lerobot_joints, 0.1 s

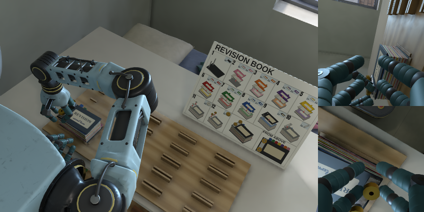R joints 94 -12 -106 82 96 -74 -22, 350 142 87, 0 0 -100, -42 91 0, 14, tips 19 -15 131, 19 15 131, -19 18 131, -19 -17 132. L joints 10 32 -104 127 -82 -98 97, 266 45 105, 99 -7 -10, -11 -17 -98, 17, tips 19 17 131, 19 -16 131, -19 -16 131, -19 16 131. Torso joints 671. Base. Camera -67 -373 897, 60 24 -77, 47 -88 9
{"right_j1.pos": 94.1, "right_j2.pos": -12.0, "right_j3.pos": -106.2, "right_j4.pos": 81.9, "right_j5.pos": 96.4, "right_j6.pos": -73.7, "right_j7.pos": -22.2, "right_grip.pos": 12, "right_thumb_x.pos": 18.6, "right_thumb_y.pos": -15.3, "right_thumb_z.pos": 130.8, "right_index_x.pos": 18.6, "right_index_y.pos": 14.6, "right_index_z.pos": 130.6, "right_middle_x.pos": -18.6, "right_middle_y.pos": 18.2, "right_middle_z.pos": 131.5, "right_ring_x.pos": -18.6, "right_ring_y.pos": -17.4, "right_ring_z.pos": 131.8, "left_j1.pos": 10.1, "left_j2.pos": 32.0, "left_j3.pos": -103.7, "left_j4.pos": 127.0, "left_j5.pos": -82.3, "left_j6.pos": -98.3, "left_j7.pos": 97.3, "left_grip.pos": 15, "left_thumb_x.pos": 18.7, "left_thumb_y.pos": 16.5, "left_thumb_z.pos": 131.1, "left_index_x.pos": 18.6, "left_index_y.pos": -16.4, "left_index_z.pos": 130.8, "left_middle_x.pos": -18.6, "left_middle_y.pos": -16.4, "left_middle_z.pos": 130.8, "left_ring_x.pos": -18.6, "left_ring_y.pos": 16.0, "left_ring_z.pos": 130.9, "t1.pos": 671.1, "forward.pos": 0.0, "left.pos": 0.0, "turn_left.pos": 0.0}

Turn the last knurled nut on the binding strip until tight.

{"right_j1.pos": 94.0, "right_j2.pos": -12.5, "right_j3.pos": -106.3, "right_j4.pos": 81.4, "right_j5.pos": 96.5, "right_j6.pos": -73.8, "right_j7.pos": -16.9, "right_grip.pos": 0, "right_thumb_x.pos": 18.5, "right_thumb_y.pos": -6.6, "right_thumb_z.pos": 127.2, "right_index_x.pos": 18.6, "right_index_y.pos": 0.9, "right_index_z.pos": 125.6, "right_middle_x.pos": -18.6, "right_middle_y.pos": 2.6, "right_middle_z.pos": 125.5, "right_ring_x.pos": -18.6, "right_ring_y.pos": -1.8, "right_ring_z.pos": 125.3, "left_j1.pos": 10.1, "left_j2.pos": 32.0, "left_j3.pos": -103.7, "left_j4.pos": 127.0, "left_j5.pos": -82.3, "left_j6.pos": -98.3, "left_j7.pos": 97.3, "left_grip.pos": 15, "left_thumb_x.pos": 18.7, "left_thumb_y.pos": 16.9, "left_thumb_z.pos": 131.1, "left_index_x.pos": 18.6, "left_index_y.pos": -16.4, "left_index_z.pos": 130.7, "left_middle_x.pos": -18.6, "left_middle_y.pos": -16.4, "left_middle_z.pos": 130.8, "left_ring_x.pos": -18.6, "left_ring_y.pos": 16.1, "left_ring_z.pos": 131.0, "t1.pos": 671.1, "forward.pos": -0.1, "left.pos": 0.0, "turn_left.pos": 0.0}
